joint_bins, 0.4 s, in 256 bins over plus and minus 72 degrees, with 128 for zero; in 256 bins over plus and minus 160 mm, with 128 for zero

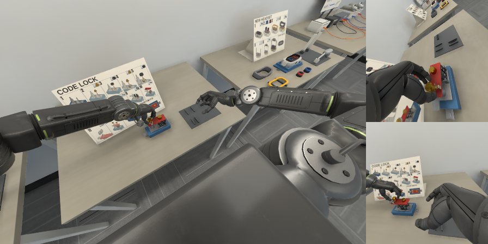R joints 95 105 -121 126 112 -14 19, 396 -302 193, 13 75 -64, 98 -17 0, 32, tips 12 8 104, 12 70 105, 5 37 62, -8 34 55, -18 33 50. L joints 89 12 -116 86 76 -29 23, 515 -89 108, 1 0 -100, -47 88 0, 28, tips 13 -19 105, 20 -59 105, 5 -60 105, -8 -34 55, -18 -33 50. Torso joints 767. Base. Camera 114 -39 626, 48 -29 -83, -52 -86 0

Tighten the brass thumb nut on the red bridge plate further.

128 128 128 128 128 128 128 103 128 128 128 128 128 128 128 128 128 128 128 128 128 128 128 135 135 132 139 127 122 140 141 127 134 128 128 121 128 128 122 128 128 128 128 128 128 128 128 128 128 128
